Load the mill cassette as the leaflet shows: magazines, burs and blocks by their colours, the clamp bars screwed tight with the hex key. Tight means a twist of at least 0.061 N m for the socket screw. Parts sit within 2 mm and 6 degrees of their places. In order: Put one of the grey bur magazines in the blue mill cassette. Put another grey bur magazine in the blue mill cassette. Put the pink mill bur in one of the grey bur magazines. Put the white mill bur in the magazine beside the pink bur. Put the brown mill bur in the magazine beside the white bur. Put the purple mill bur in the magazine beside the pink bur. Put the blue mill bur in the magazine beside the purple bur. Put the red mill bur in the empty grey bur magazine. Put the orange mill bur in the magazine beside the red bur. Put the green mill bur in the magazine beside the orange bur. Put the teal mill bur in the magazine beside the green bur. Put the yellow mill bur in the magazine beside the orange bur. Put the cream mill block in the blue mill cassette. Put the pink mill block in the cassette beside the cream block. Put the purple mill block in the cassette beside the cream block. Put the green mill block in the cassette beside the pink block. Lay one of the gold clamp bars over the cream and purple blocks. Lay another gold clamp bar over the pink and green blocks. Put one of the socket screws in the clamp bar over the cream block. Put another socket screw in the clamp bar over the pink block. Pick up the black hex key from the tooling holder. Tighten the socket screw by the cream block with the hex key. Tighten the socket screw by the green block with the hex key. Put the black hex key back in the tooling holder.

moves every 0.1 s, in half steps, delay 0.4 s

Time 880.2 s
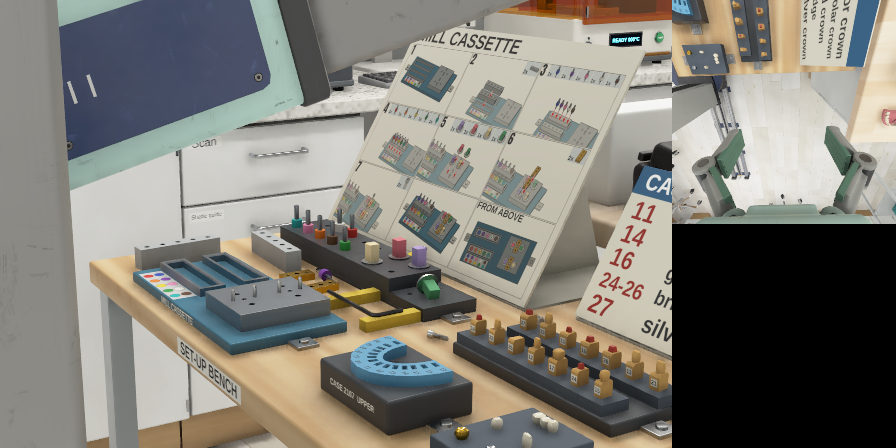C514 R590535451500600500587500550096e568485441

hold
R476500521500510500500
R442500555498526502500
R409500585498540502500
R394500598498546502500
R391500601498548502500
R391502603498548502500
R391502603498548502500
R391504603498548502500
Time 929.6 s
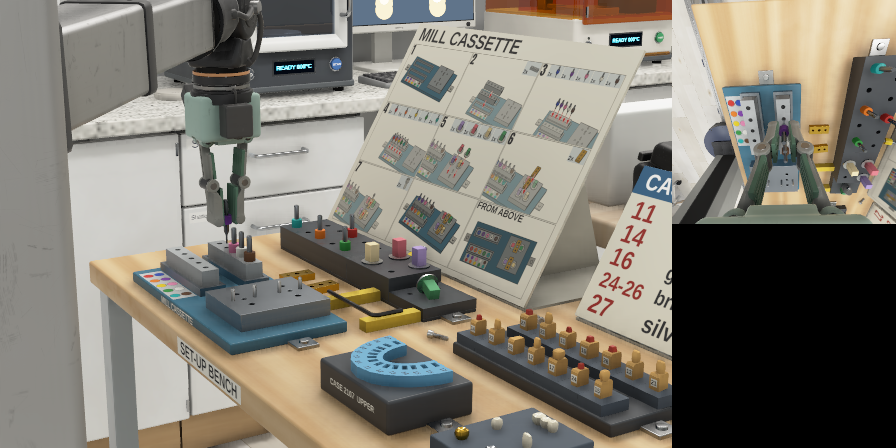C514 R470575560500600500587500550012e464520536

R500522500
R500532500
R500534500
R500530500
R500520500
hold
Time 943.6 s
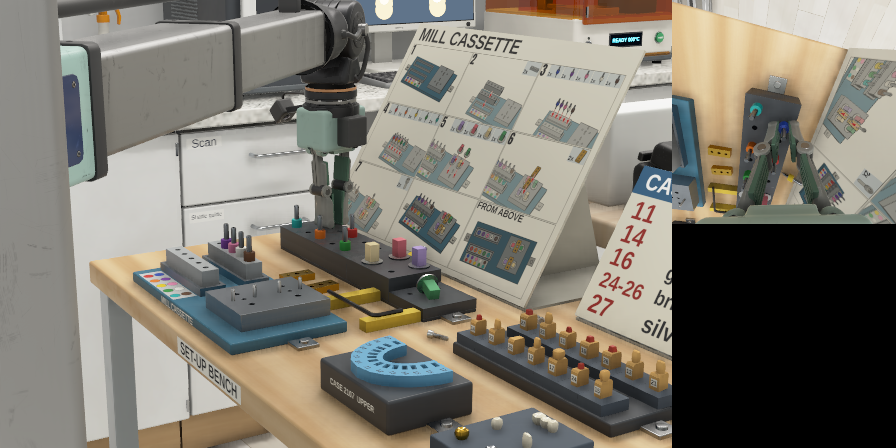C514 R500584590500600500571500570012e491527567

hold
hold
R500500500
hold
hold
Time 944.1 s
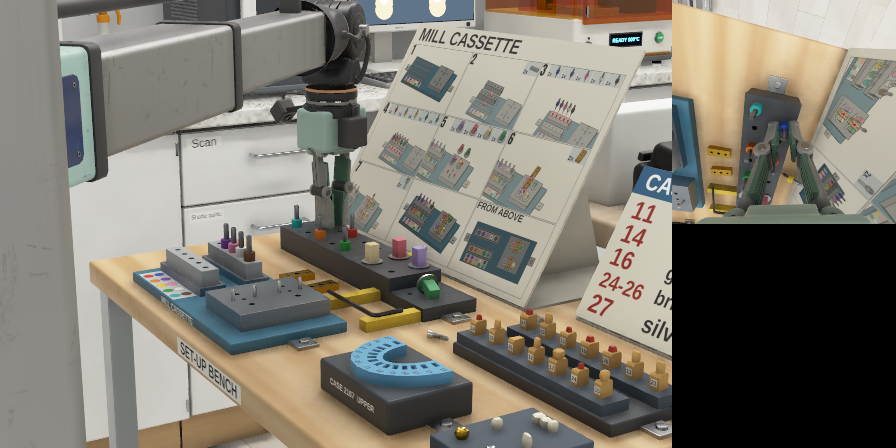C514 R500584590500600500571500570015e492527566

R496500502
R493500507
R491500509
R493500509
hold
hold
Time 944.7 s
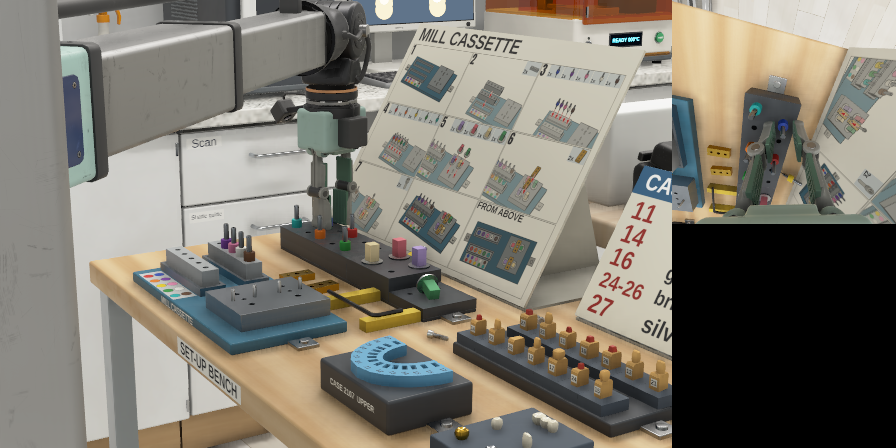C514 R500584591500600500571500570023e491527567

hold
R500500500500500500486
hold
hold
hold
R500498500
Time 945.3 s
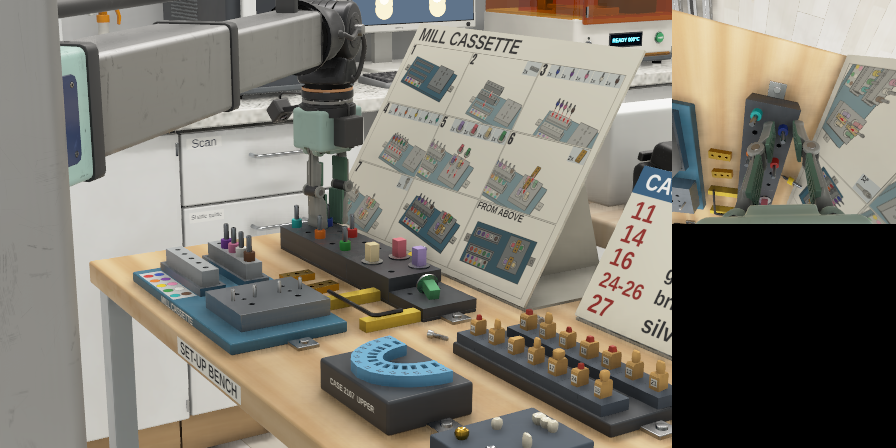C514 R499584592500600500571500570023e490527568

R500482500
R500466500500500500496
R500452500
R495450494500502500500
R471458473500510500500
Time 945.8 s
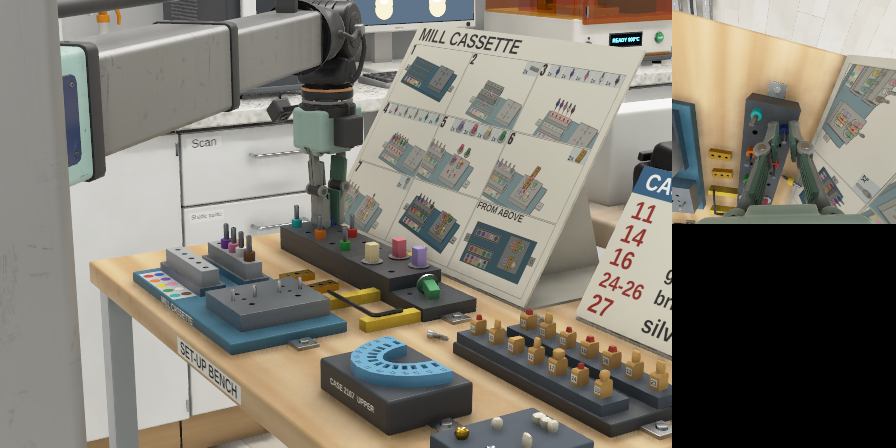C514 R499583592500600500571500570012e490527568

R440466450500518500500
R418478431500520500500
R409488422500518500500
R409496420498516500500
R407500420498516500500
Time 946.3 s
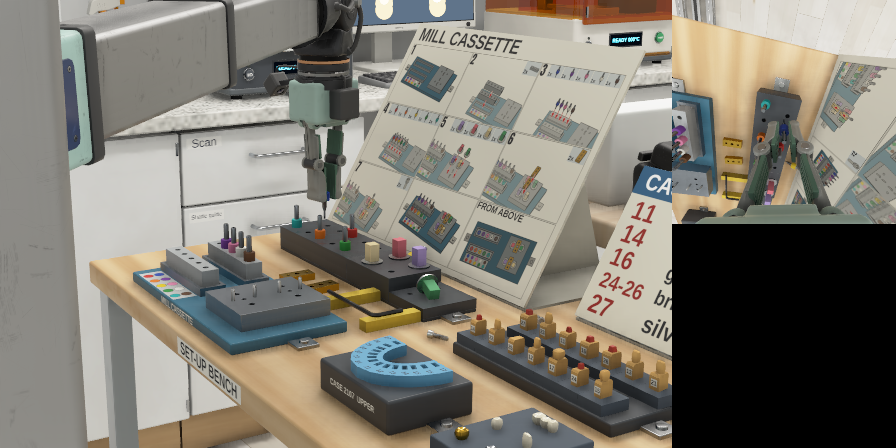C514 R495574588500600500574500567012e487519564

R407508422498520500500
R413514427500522500500
R440516448500518500500
R469510473
R491506493
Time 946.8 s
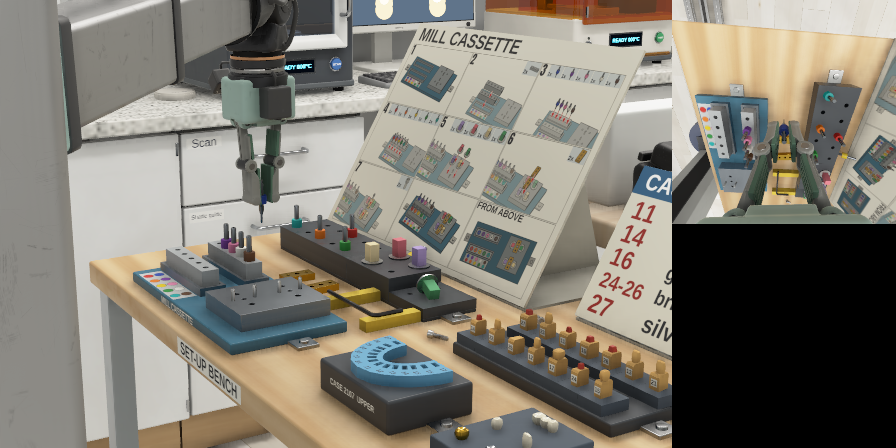C514 R475573571500600500583500556012e468518547

hold
hold
hold
R500504502
R500510502
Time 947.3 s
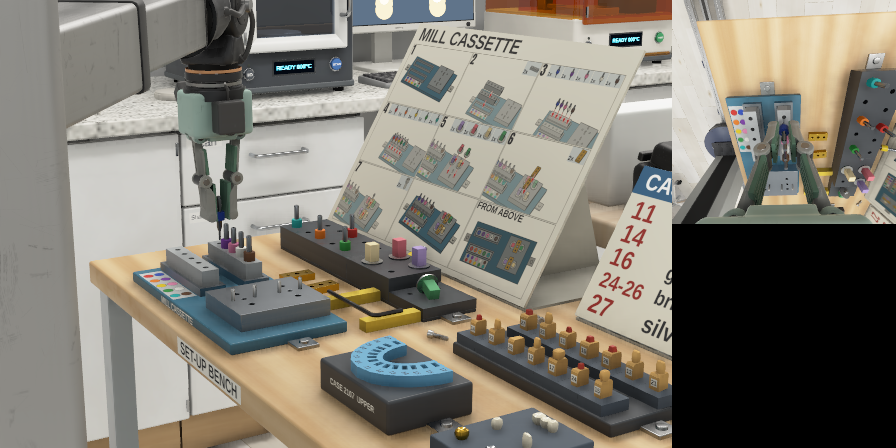C514 R467575564500600500587500550012e461520540

R500522502
R500532500
R500534500
R500530500
R500520500
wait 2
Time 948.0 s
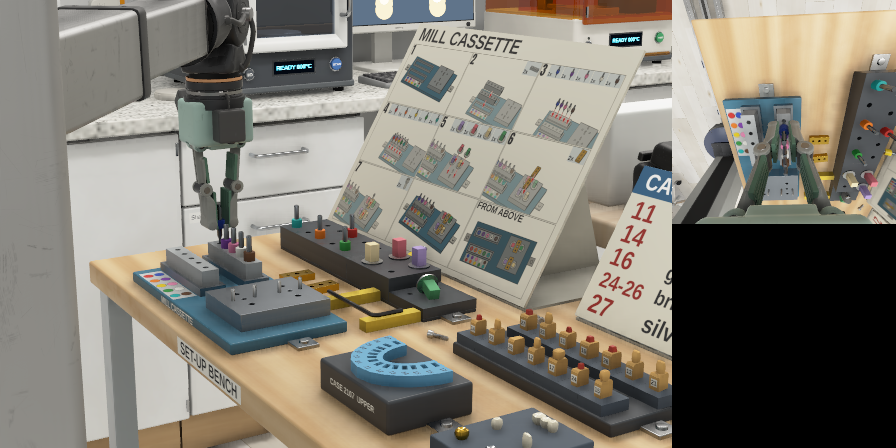C514 R467579565500600500587500550012e462524540

hold
R500502500500500502511
hold
hold
hold
hold
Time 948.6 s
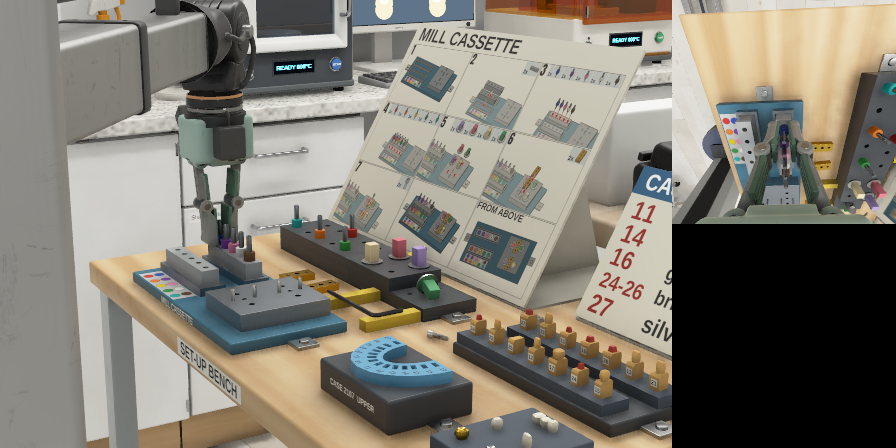C514 R467582565500600500587500550012e462526540

hold
R500482500
R500452500
R519438508
R555450520
R590472532
R611490538
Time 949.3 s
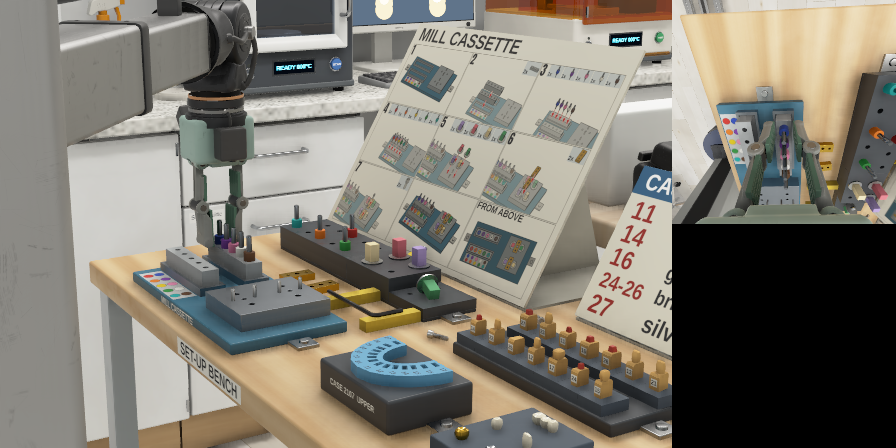C514 R467581565500600500587500550023e462523540

R615498539
R615504539
R615512539
R613522538
R590534532
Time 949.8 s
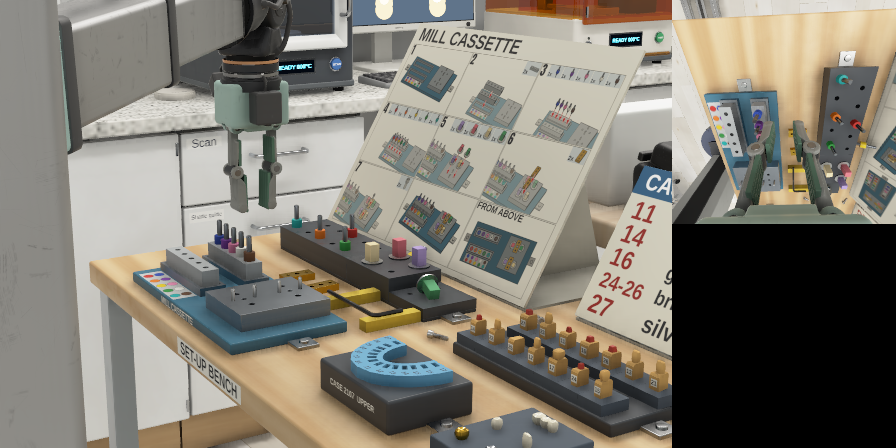C514 R482573570499600500587501550023e477518547

R554542518
R521544508
R504542502
R500534500
hold
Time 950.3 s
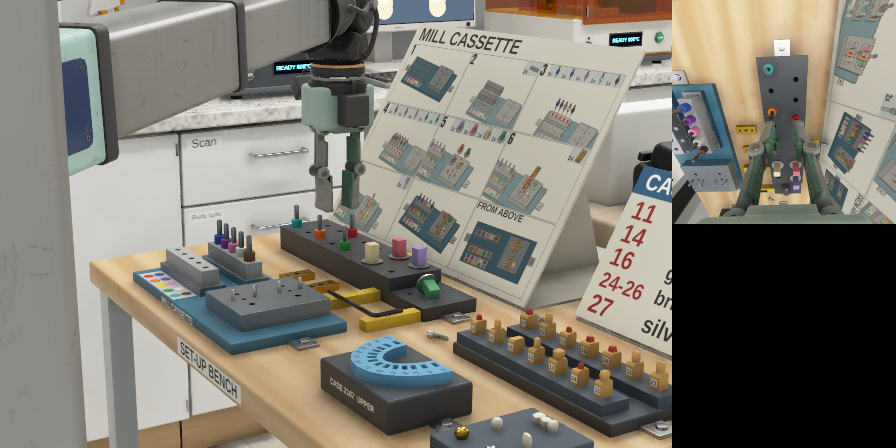C514 R505577578499600500587501550023e496522555

hold
hold
R500500500500500500485
hold
hold
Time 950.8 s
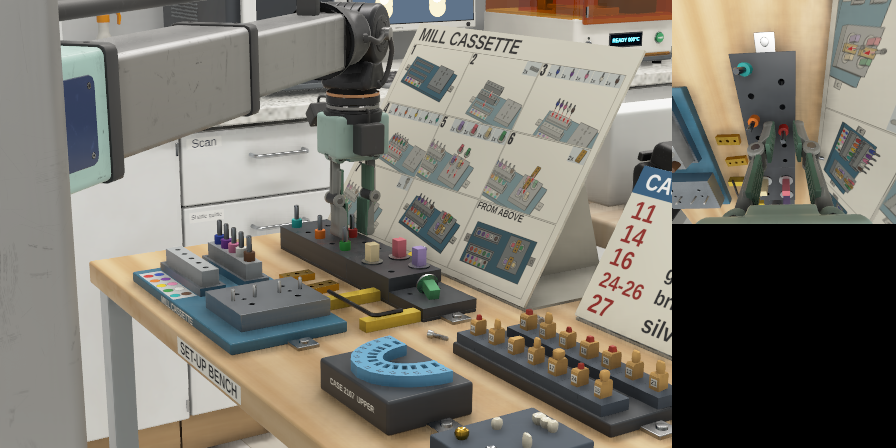C514 R506584579500600500587500550023e497527555

hold
R500498500
R500482500
R500466500
R500452500
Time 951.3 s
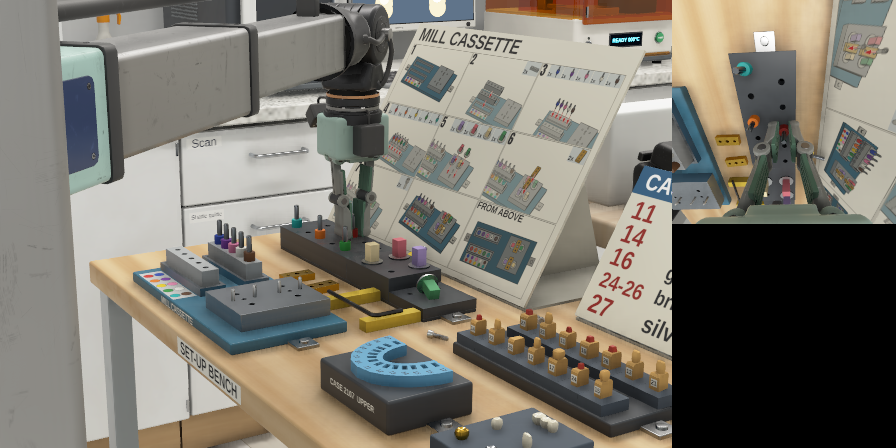C514 R506584579500600500587500550012e497528555

R494446499
R466440488
R433436473
R401446461
R384464453
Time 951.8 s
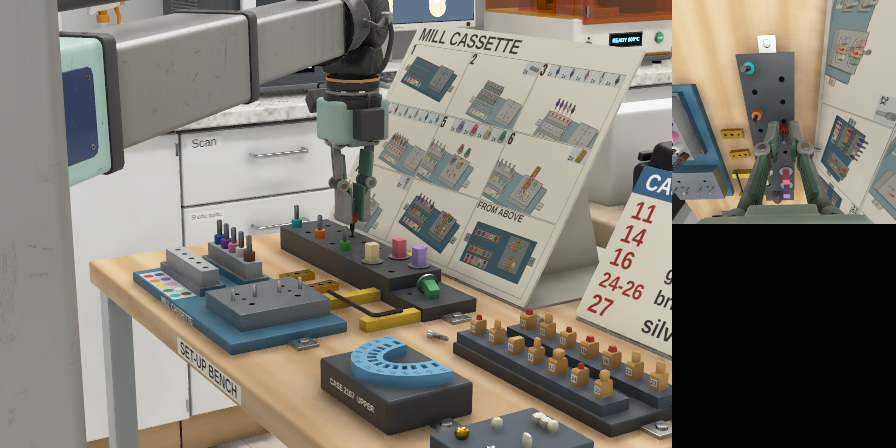C514 R506577578500600500587500550012e497521555

R376482451
R372494450
R372504450
R374516450
R382534453
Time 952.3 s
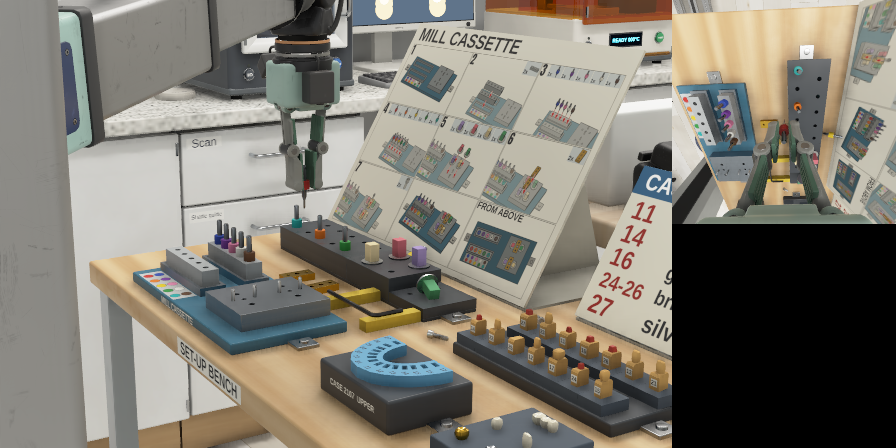C514 R489567572500600500587500550012e484513549

R395550459
R429544474
R464526486500500500500
hold
hold
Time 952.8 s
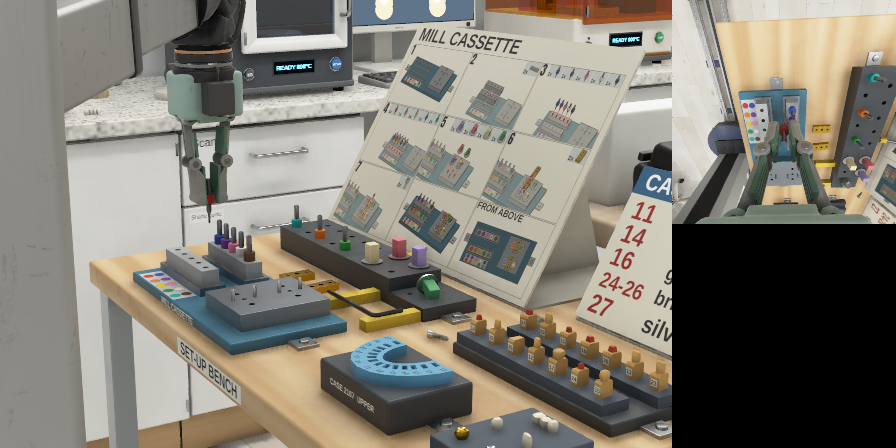C514 R460572560500600500587500550012e456517535

hold
R500504500
R502512500
R502522500
R502532500
R500534500
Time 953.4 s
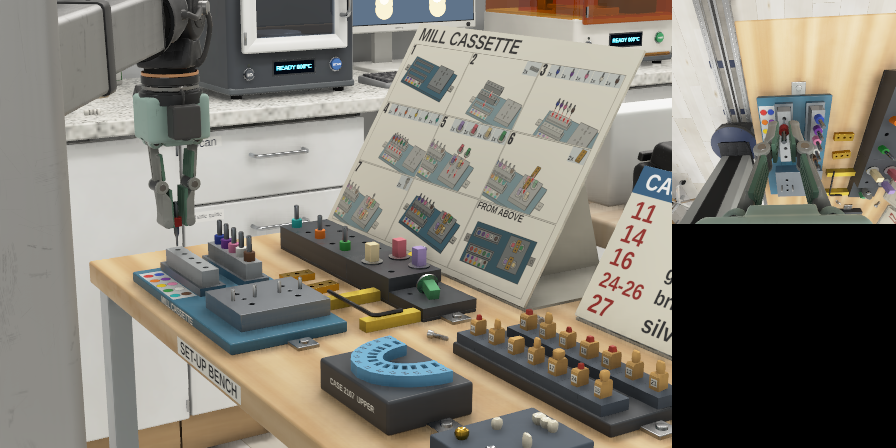C514 R456575558500600500587500550012e452520533

R500530500
R500520500
hold
hold
R500502500500500500511
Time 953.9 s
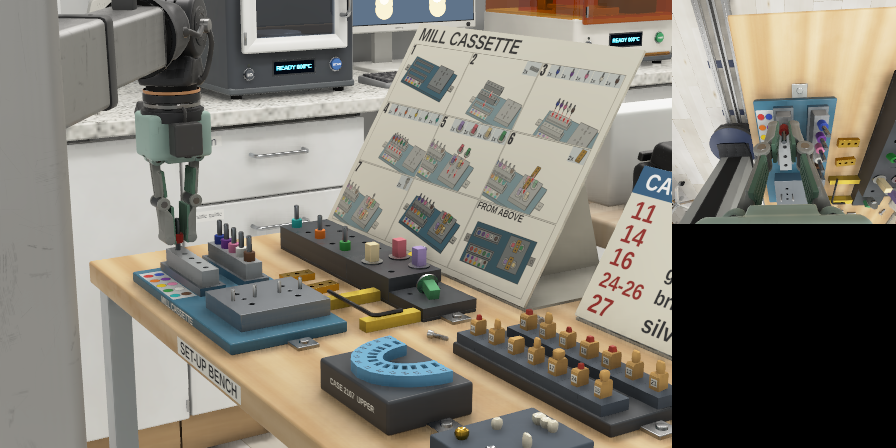C514 R456581558500600500587500550012e452525533

hold
hold
hold
R500496500
R500480500
R500462500
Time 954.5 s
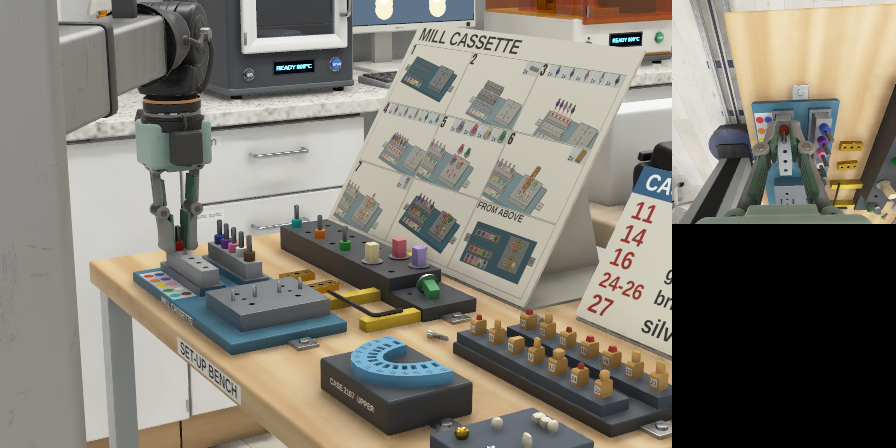C514 R456582558500600500587500550023e452526533

R500450500
R506450503
R538458518
R576472536
R608488550
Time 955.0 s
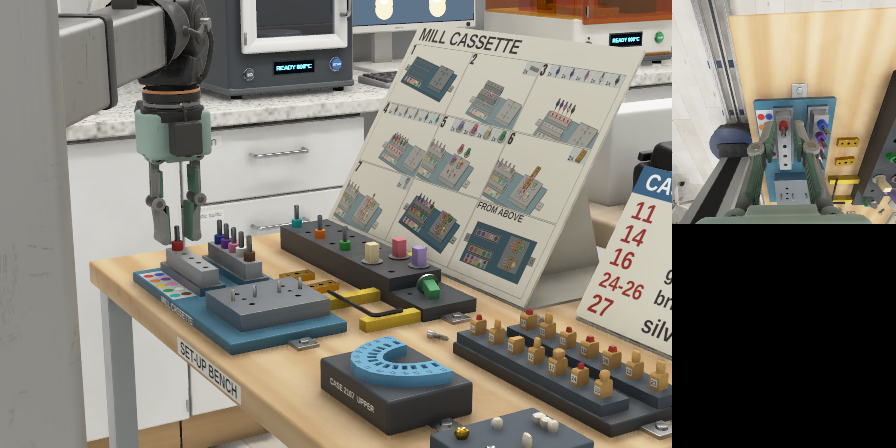C514 R456577558500600500587500550023e452522533

R619498555
R621504557
R621512555
R617522555
R608534550
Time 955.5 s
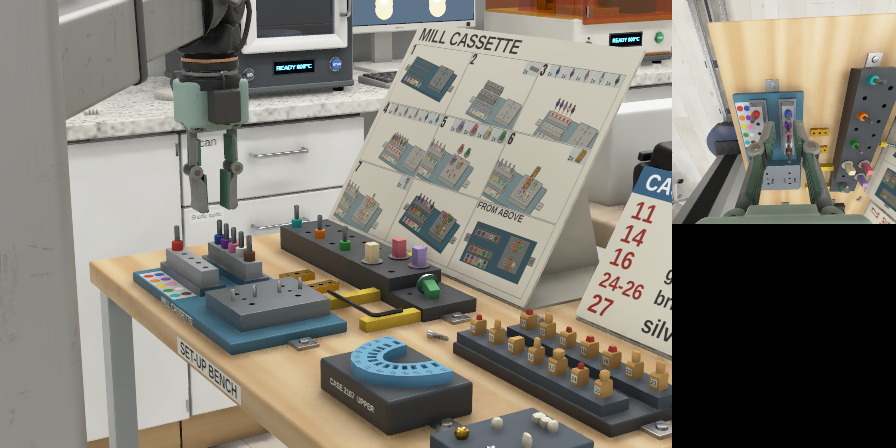C514 R472572565500600500587500550023e466517541

R574542534
R538548516
R511544505
R502538500
R500526500
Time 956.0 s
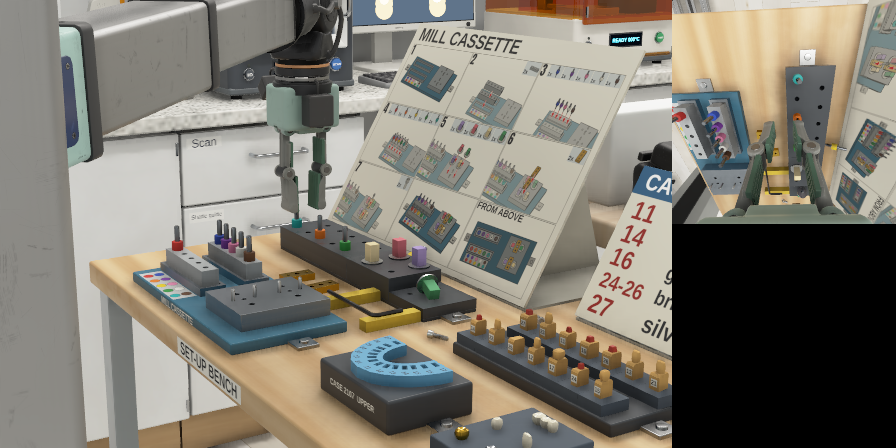C514 R494576576500600500587500550023e484519552

hold
hold
R500500500
hold
hold
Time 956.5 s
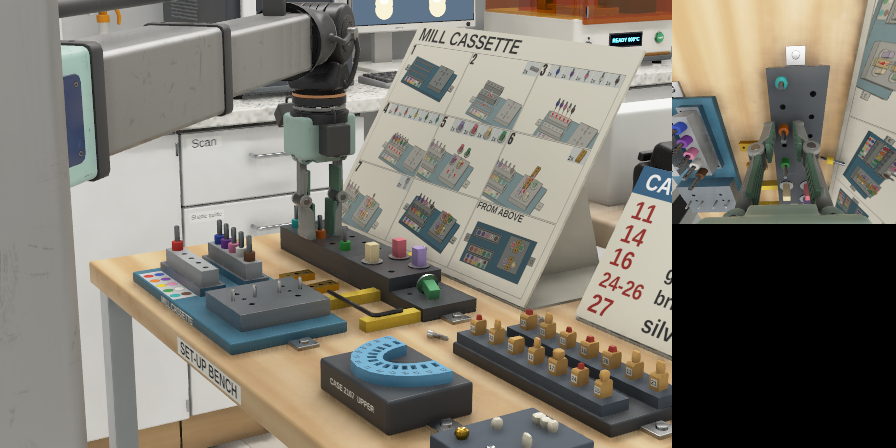C514 R496584577500600500587500550023e488527554

R500500500500500500486
hold
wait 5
R500500500500500500496
R500490500
R500474500
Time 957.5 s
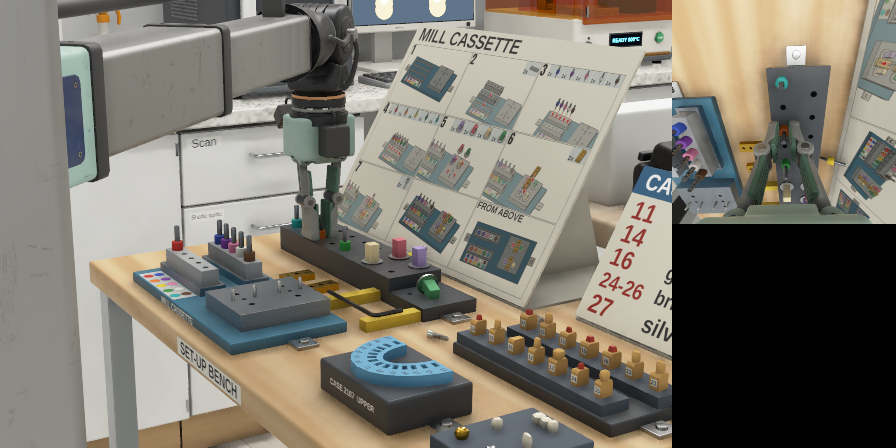C514 R496584577500600500587500550012e488528554

R500458500
R500450500
R487444493
R466438480
R439440462
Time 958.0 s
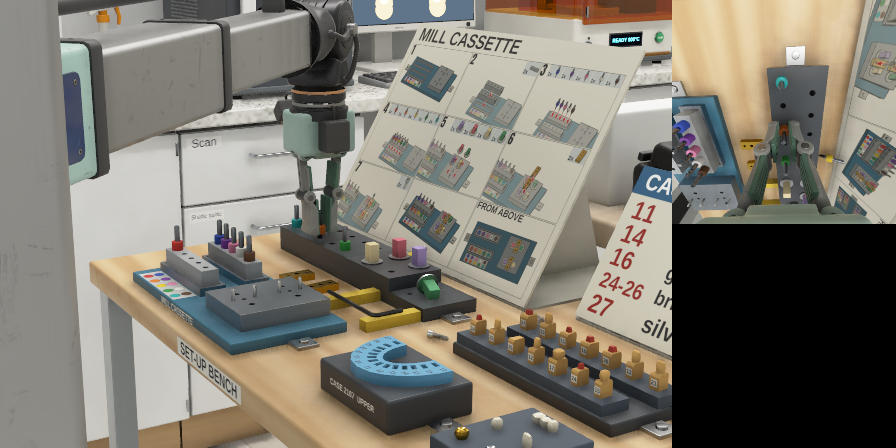C514 R496582577500600500587500550012e488526554

R418454449
R407472442
R401486441
R401498439
R401510439
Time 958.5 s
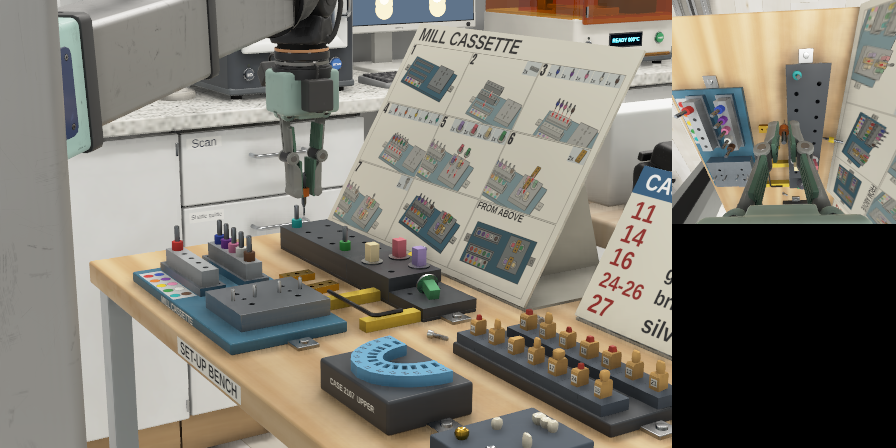C514 R488569572500600500587500550012e480514548

R405524442
R414544447
R435548461
R463536478
R485516492
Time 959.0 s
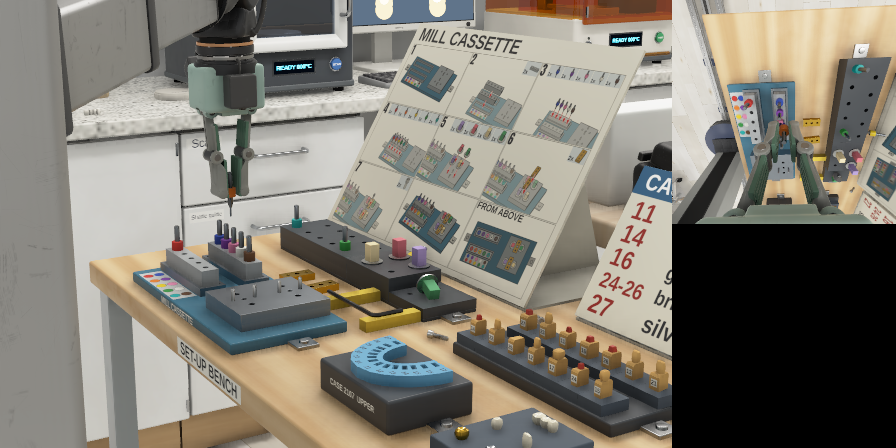C514 R469568560500600500587500550012e465513537

hold
hold
hold
R500506500
R500512500
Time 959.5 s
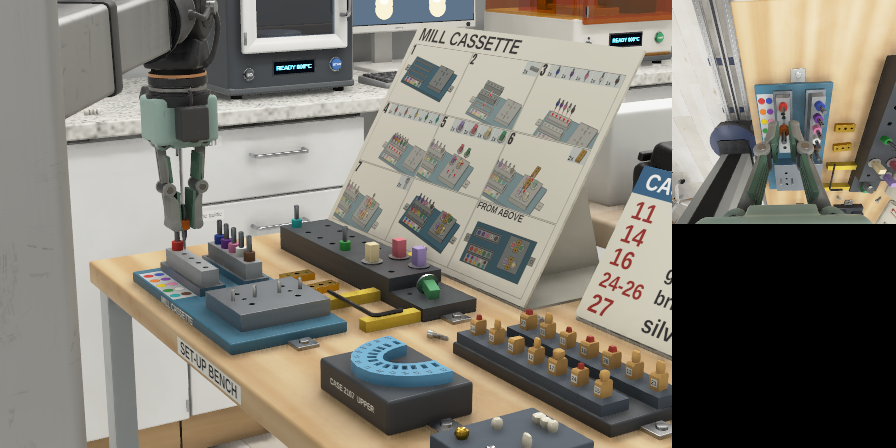C514 R458575554500600500587500550012e454520529

R500522500
R500530500
R500534500
R500530502
R500520500
R500510500
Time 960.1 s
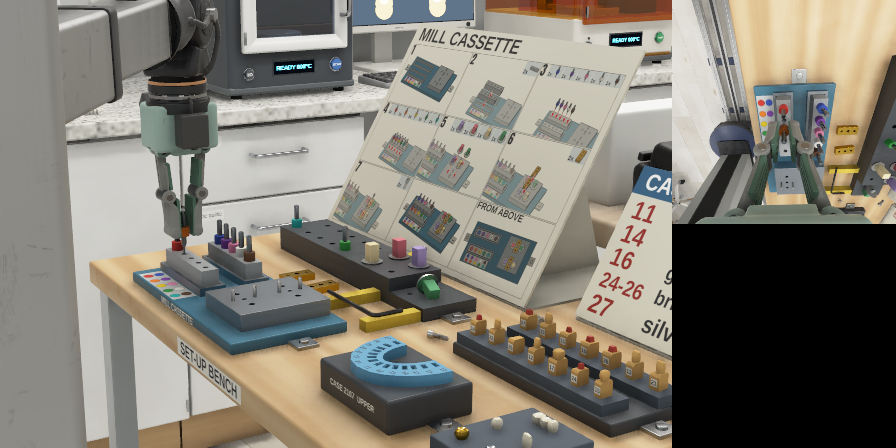C514 R458578554500600500587500550012e454522529

hold
hold
R500500500500500500511
hold
hold
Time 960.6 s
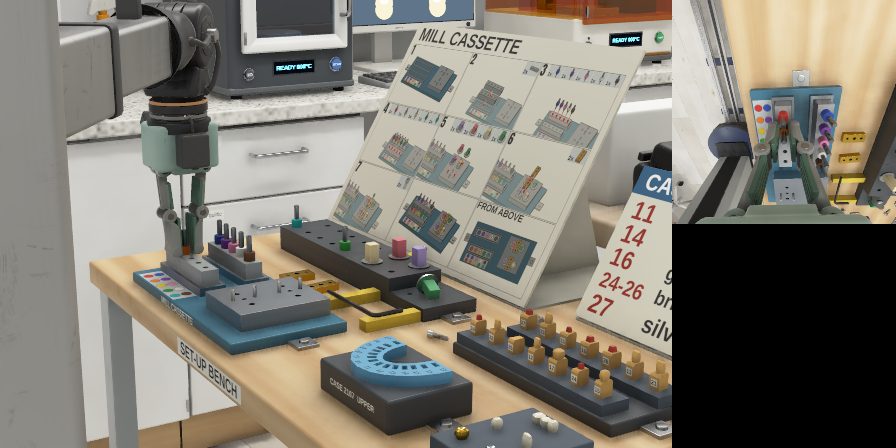C514 R458582554500600500587500550012e454526529

hold
R500490500
R500474500
R500456500
R500448500
R525452505
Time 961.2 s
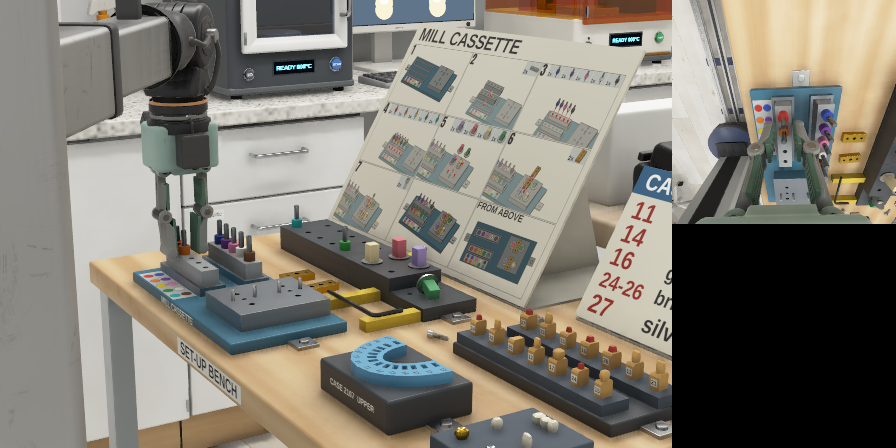C514 R458582554500600500587500550023e454526529

R566464515
R605480524
R628492530
R634502529
R636508529
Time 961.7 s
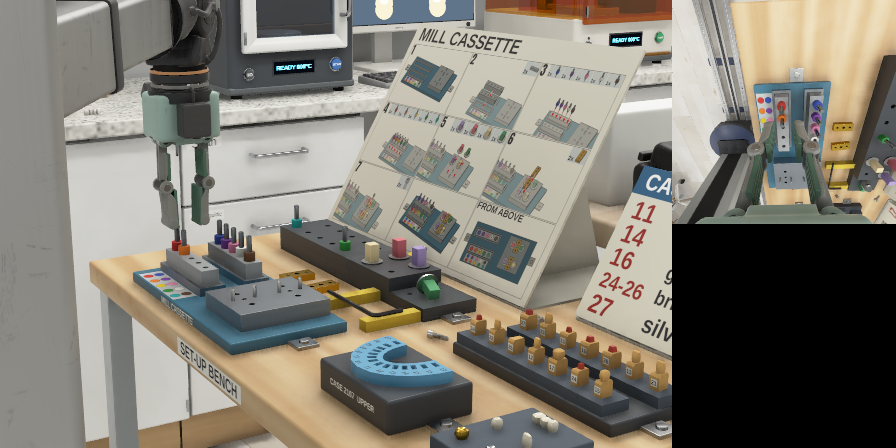C514 R462572555500600500587500550023e457518530

R634518529
R630528528
R605540522
R564546513
R525546505
